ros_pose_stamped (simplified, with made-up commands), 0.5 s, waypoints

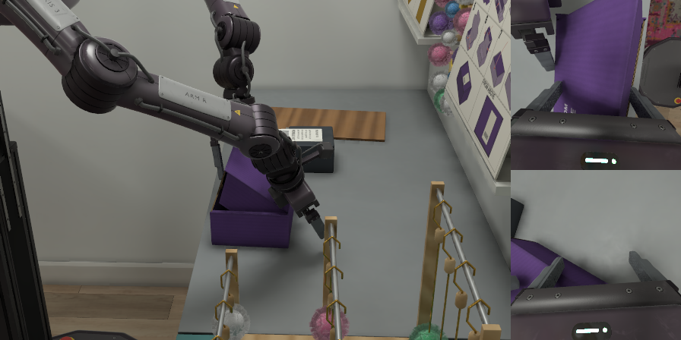R 596 -44 61, 31 45 -84, 48 -83 -27, 109. L 467 38 111, 16 -26 -95, -99 -1 -17, 110. Base. Camera 634 -1277 767, -10 89 -44, 99 11 -2
right_pose: {position: {x: 0.5957, y: -0.0444, z: 0.0615}, orientation: {x: -0.934, y: -0.214, z: -0.209, w: 0.195}}
right_gripper: {position: 0.1093}
left_pose: {position: {x: 0.4666, y: 0.0385, z: 0.1106}, orientation: {x: 0.695, y: -0.703, z: 0.151, w: 0.033}}
left_gripper: {position: 0.1100}
base: {forward: 0.0000, left: 0.0000, turn_left: 0.000}

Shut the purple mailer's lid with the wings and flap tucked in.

right_pose: {position: {x: 0.5926, y: -0.0432, z: 0.0597}, orientation: {x: -0.933, y: -0.220, z: -0.207, w: 0.194}}
left_pose: {position: {x: 0.4652, y: 0.0383, z: 0.1083}, orientation: {x: 0.692, y: -0.701, z: 0.170, w: 0.013}}
left_gripper: {position: 0.0800}
base: {forward: 0.0000, left: -0.0001, turn_left: 0.000}
